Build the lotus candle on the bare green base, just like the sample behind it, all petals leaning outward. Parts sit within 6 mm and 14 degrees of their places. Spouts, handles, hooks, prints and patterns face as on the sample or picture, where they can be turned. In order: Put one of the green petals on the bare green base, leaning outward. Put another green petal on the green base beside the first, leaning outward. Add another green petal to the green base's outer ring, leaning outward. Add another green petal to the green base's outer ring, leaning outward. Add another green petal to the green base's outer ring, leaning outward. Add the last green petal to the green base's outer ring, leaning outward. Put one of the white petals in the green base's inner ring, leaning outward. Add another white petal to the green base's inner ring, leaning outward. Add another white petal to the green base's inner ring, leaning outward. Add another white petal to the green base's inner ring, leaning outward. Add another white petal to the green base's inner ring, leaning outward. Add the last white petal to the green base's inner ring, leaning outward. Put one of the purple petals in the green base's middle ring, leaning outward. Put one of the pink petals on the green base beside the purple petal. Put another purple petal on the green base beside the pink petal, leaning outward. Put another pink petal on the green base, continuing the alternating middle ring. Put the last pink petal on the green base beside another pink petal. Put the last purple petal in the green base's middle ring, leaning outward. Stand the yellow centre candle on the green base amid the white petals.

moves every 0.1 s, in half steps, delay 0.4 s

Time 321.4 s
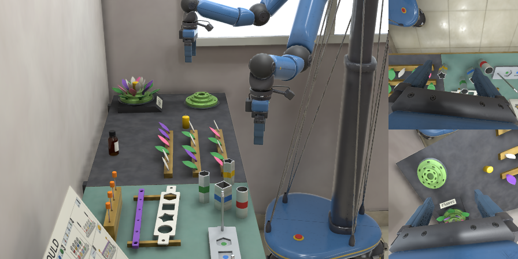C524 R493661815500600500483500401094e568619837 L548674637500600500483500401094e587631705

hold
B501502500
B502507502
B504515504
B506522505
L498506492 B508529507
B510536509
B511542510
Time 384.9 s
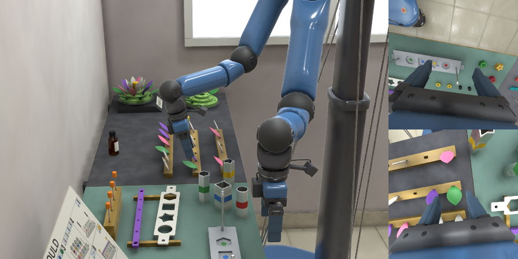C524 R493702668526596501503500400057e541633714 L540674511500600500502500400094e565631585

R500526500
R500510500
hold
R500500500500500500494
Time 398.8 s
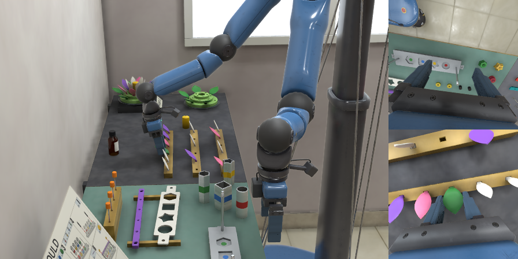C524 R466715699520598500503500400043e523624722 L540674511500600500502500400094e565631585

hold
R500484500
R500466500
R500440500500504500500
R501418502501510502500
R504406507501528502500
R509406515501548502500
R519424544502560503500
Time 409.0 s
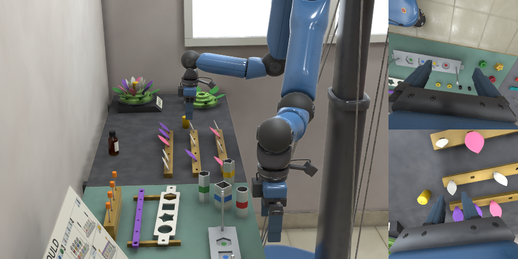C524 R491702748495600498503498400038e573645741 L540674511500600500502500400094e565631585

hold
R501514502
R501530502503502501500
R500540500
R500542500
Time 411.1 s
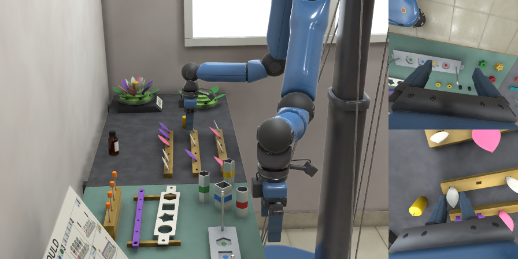C524 R491713748495600500503500400028e573645741 L540674511500600500502500400094e565631585

R500500500500500500497
hold
hold
R500484500
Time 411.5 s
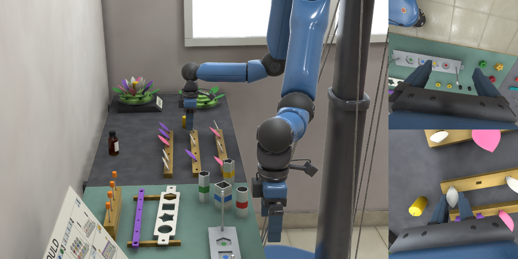C524 R491713748495600500503500400025e573645741 L540674511500600500502500400094e565631585

R500464500
R500440500500504500500
R501418502500510500500
R502408511501530502500
R505412525501550502500
R511432558499562503500
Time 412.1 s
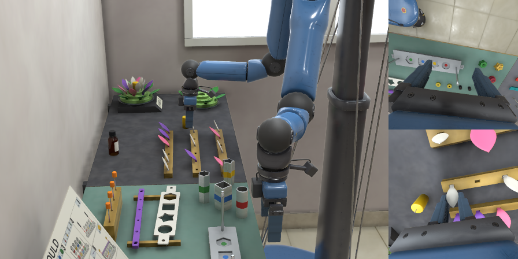C524 R491710748495600500503500400025e573645741 L540674511500600500502500400094e565631585

R517454592499570503500
R523478614501574502500
R525494625503576501500
R527500628503580501500
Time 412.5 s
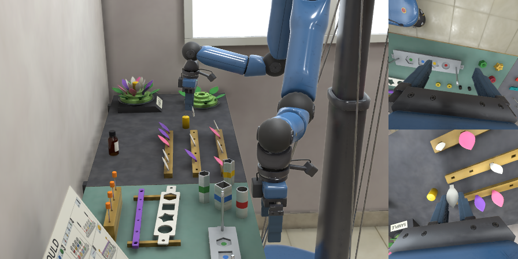C524 R491691751494600501481500402025e573645741 L540674511500600500502500400094e565631585

R527500628503580501500
R527500628504580500500
R527500628504580500500
R527500628504578500500
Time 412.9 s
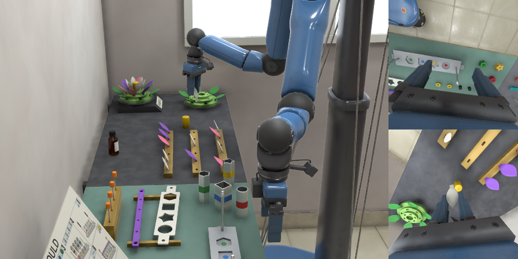C524 R496685774494600505433499426025e572645743 L540674511500600500502500400094e565631585

R530502629504578500500
R530502629504580500500
R529502627504580500500
R528510621503576498500
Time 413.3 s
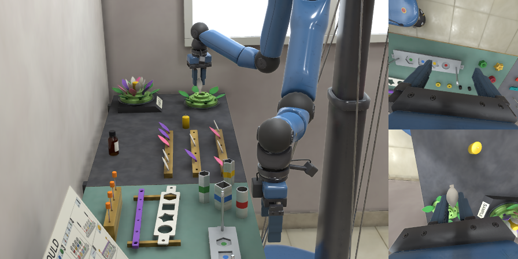C524 R502684801498600509402500478025e566644750 L540674511500600500502500400094e565631585

R525524609503568498500
R517544580503548498500
R511558549502526499500
R506554522502512499500
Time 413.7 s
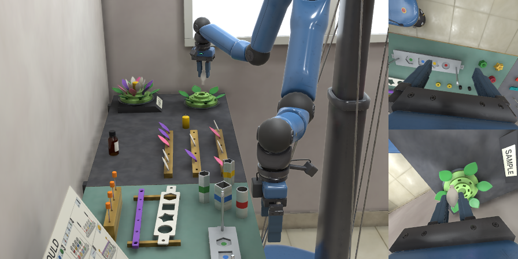C524 R508685829504599510407500537025e558640764 L540674511500600500502500400094e565631585

R501540506
R499522498
hold
hold
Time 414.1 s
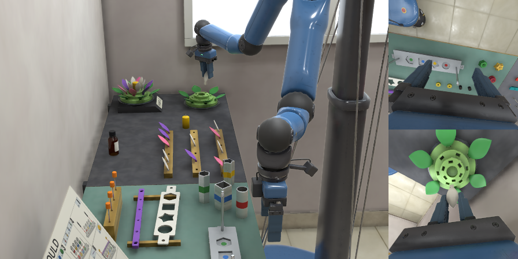C524 R513694847509599509427501569025e553634777 L540674511500600500502500400094e565631585

hold
R499504503499498503500
R499508503497498507500
R499510503
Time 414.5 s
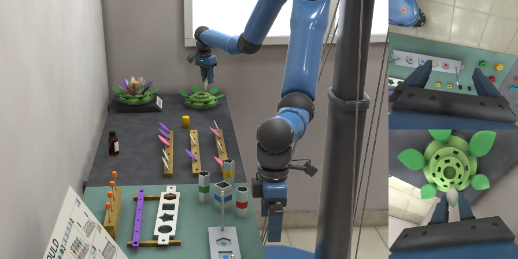C524 R513699848510599509429501570025e553634777 L540674511500600500502500400094e565631585

R500510500
R500510500
R500512500
R500516500
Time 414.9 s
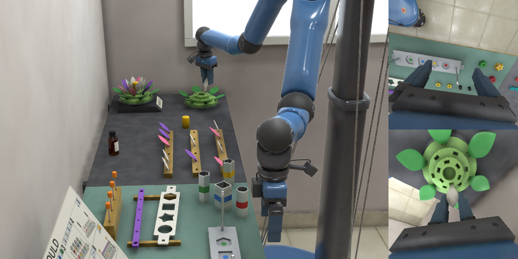C524 R513700848507599508428500569025e553634778 L540674511500600500502500400094e565631585

R500518500
R500520500
R500518500
R500512500
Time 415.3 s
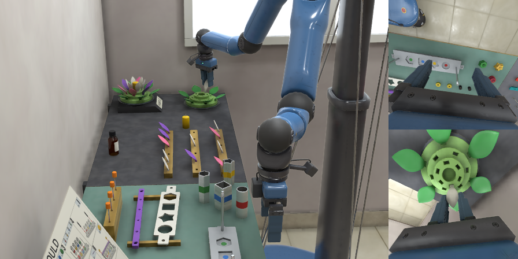C524 R513703848507599508428500569025e553633778 L540674511500600500502500400094e565631585

R500512500
hold
hold
R501508502498500501500
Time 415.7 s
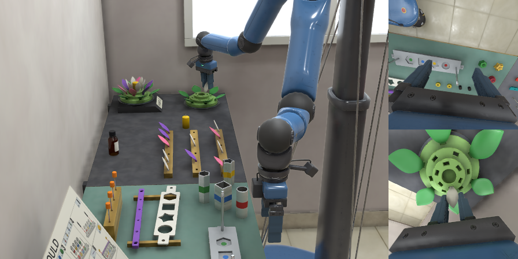C524 R513706848507599508428499569025e553633779 L540674511500600500502500400094e565631585

R502504503497500502505
R501502502
R501500502
hold
hold
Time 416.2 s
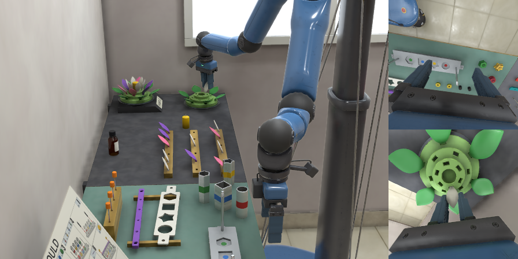C524 R513706848506600508428499569025e553633779 L540674511500600500502500400094e565631585

hold
hold
R500500500
hold
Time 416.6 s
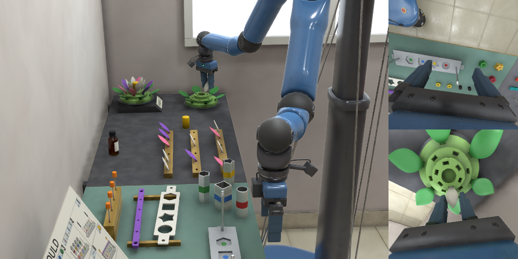C524 R513706849506600506428500569030e553633779 L540674511500600500502500400094e565631585

R500500500498500501500
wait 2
R500482500
R500460500500498500508
R499438491500490500500
R501424478500480500500
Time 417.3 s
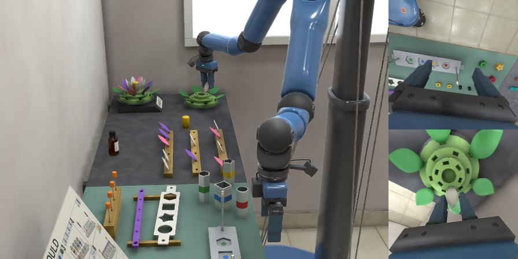C524 R513706848505600506428500569030e553633780 L540674511500600500502500400094e565631585

R502434445498460501500
R502454413498440501500
R502476390497428502500
R504492377497422502500
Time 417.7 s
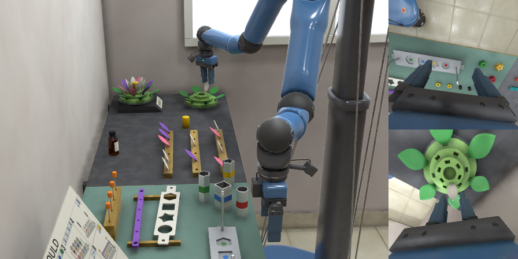C524 R513698848505600506426500567030e554634778 L540674511500600500502500400094e565631585

R503500372496420500500
R503502372496420500500
R503502372496422500500
R505502371495422499500
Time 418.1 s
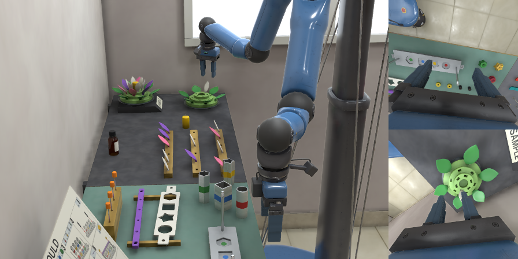C524 R513687831501600507405499532038e561641764 L540674511500600500502500400094e565631585

R505502371495420499500
R505502371496420498500
R505502371496420498500
R506504373495422499500
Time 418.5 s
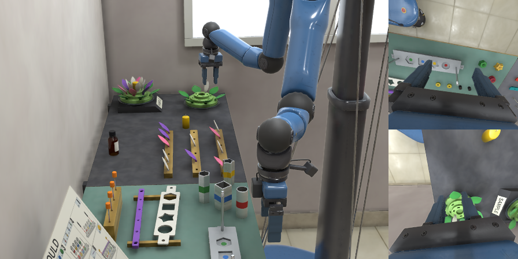C524 R514687803497600504404499472038e572645747 L540674511500600500502500400094e565631585

R505514379495424499500
R505528388496426498500
R505548418498434497500
R504562451498448497500
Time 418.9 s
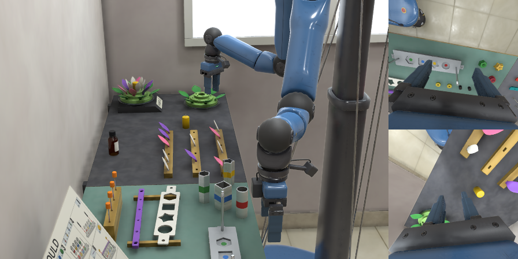C524 R515687775498600501437499423038e585645738 L540674511500600500502500400094e565631585

R500558477497468499500
R499544491498486501500
R500524500498496501500
hold
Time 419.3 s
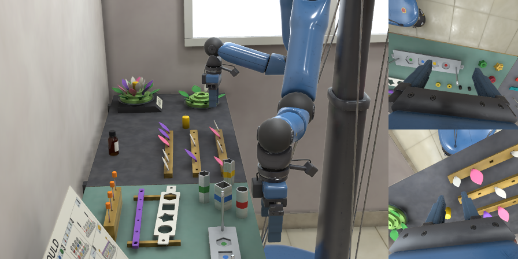C524 R516692752500600499486499401038e593644738 L540674511500600500502500400094e565631585

hold
R502500499500500500500
R500502500
R499514498502498499500
